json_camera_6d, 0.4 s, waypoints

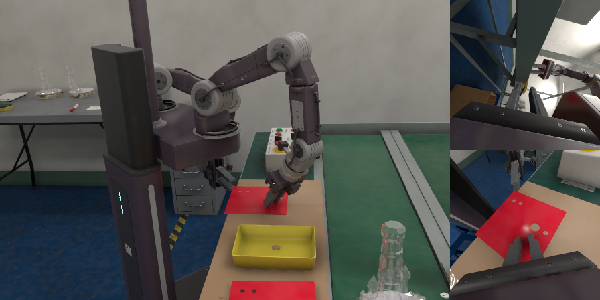R 141 153 1417, -29 61 74, 81 -25 52, 20. L 21 116 1590, 43 30 -85, -5 -93 -35, 22. Camera 661, -6 -94 -35
{"right": {"position": [0.141, 0.153, 1.417], "rotation": [-0.506, -0.751, 0.424, 0.814, -0.253, 0.523], "gripper": 0.020}, "left": {"position": [0.021, 0.116, 1.590], "rotation": [0.900, -0.195, 0.389, -0.051, -0.935, -0.351], "gripper": 0.022}}

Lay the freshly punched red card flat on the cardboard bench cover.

{"right": {"position": [0.163, 0.165, 1.390], "rotation": [-0.509, -0.739, 0.441, 0.815, -0.248, 0.524], "gripper": 0.020}, "left": {"position": [0.021, 0.116, 1.590], "rotation": [0.900, -0.195, 0.389, -0.050, -0.935, -0.352], "gripper": 0.022}}
